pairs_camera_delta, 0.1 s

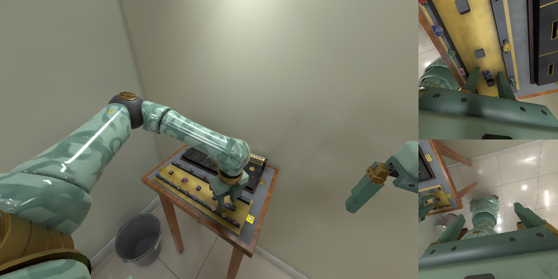R 294 127 209, 0 83 55, 84 30 -45, 110. L 60 209 472, 0 83 55, 89 -25 38, 37. Base. Head 32 34. Camera 436, 0 -83 -55

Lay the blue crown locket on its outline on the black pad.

L: position x=+0 y=+4 z=+2 | base forward=+0 left=+0 turn_left=+0.0
